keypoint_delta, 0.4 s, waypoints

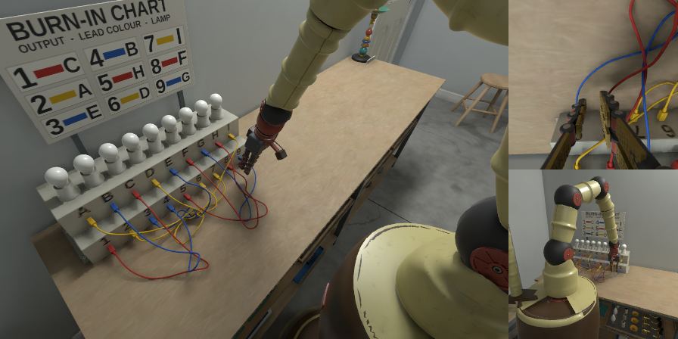R -4 618 654, -26 94 23, -66 0 -75, 24. Base. Camera 688, 2 70 72, 100 -2 0

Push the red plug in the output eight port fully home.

R474507488500499500500499500 B500500500
